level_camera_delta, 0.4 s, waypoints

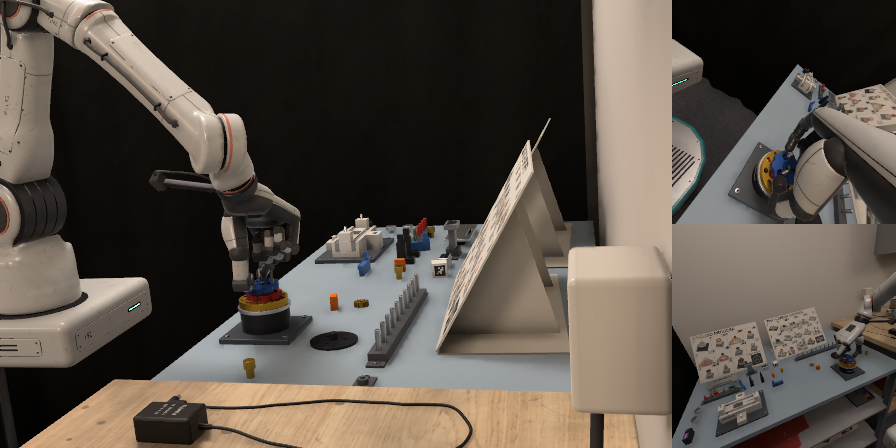R -165 343 1296, 0 100 1, 29 0 96, 29, tips 22 30 157, 24 98 155, 9 64 89, -15 61 79, -32 59 73. Base. Camera 424, -2 19 98, 100 9 0

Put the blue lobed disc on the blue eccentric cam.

R500498500500500500502t497498504i500502501m500500500r500500500l501500501 B500500500
